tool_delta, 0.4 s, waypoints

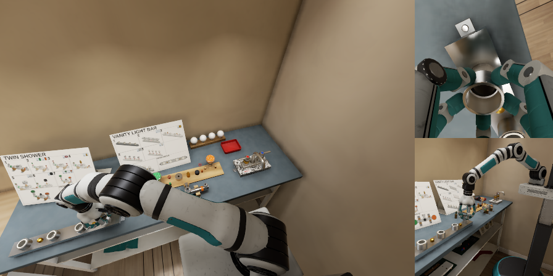R -510 832 256, 0 100 0, -87 0 -50, 39, tips 0 -28 146, 26 -9 146, 16 22 146, -16 22 146, -26 -9 146. Base. Camera 910, 0 72 69, 100 0 0

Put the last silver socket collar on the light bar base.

R500500502500500500485t500511496i487504494m493488494r508489495l513504494 B500500500
